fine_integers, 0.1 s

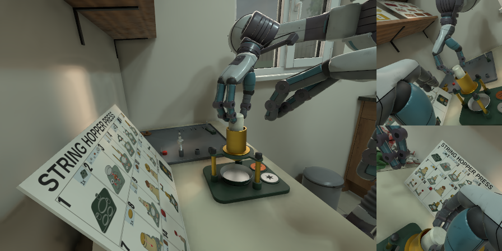R 596 -30 220, 0 0 -100, 86 52 0, 33, tips 22 30 153, 33 83 154, 9 84 154. L 536 192 234, 26 -36 -90, -51 73 -45, 119, tips 21 14 152, 30 -130 154, 6 -130 154. Base. Camera 742 435 344, -1 -95 -30, -100 4 -7
59616,-3022,21954,-15444,-27342,-44,3257,2172,3028,15289,3339,8267,15442,909,8383,15444,53565,19195,23390,-8811,27921,-6549,11900,2136,1355,15192,2993,-12973,15355,582,-13026,15444,0,0,0

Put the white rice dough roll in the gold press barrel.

59618,-3022,21454,-15449,-27352,-51,1798,2200,3607,15192,3297,7962,15372,898,8090,15357,53583,19194,23385,-8814,27923,-6550,11900,2134,1349,15194,2996,-12957,15361,582,-13008,15449,9,9,2
